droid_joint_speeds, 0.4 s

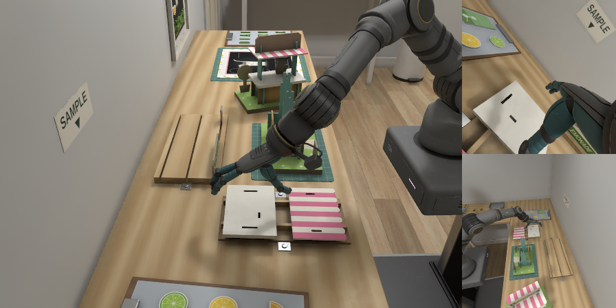R joints -6 42 39 82 -68 48 72, 569 259 884, 2 -2 -100, 100 -2 2, 81, tips 12 -31 89, 18 110 90, 3 111 91. Torso joints 468. Base. Camera 609 879 1385, 0 -84 -55, -100 1 -1

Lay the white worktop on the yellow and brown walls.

[0.02, 0.11, 0.02, 0.03, -0.16, -0.05, 0.13, 0.00, 0.000, 0.004, 0.004, 0.000, -0.011, 0.008, 0.000, -0.005, 0.005, -0.002, 0.000, 0.000, 0.000]
